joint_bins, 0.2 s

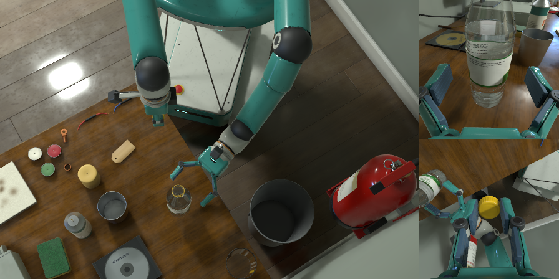R joints -23 60 37 -18 91 -84, 607 -20 259, 0 0 -100, -95 -32 0, 31. L joints 7 71 84 141 55 -2, 744 86 89, 88 -47 -9, -48 -88 0, 96. Torso joints 516. Camera 1059 163 1531, -31 -3 -95, -23 97 4

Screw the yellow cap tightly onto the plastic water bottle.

128 128 129 128 128 128 1 123 137 106 127 116 136 255 128
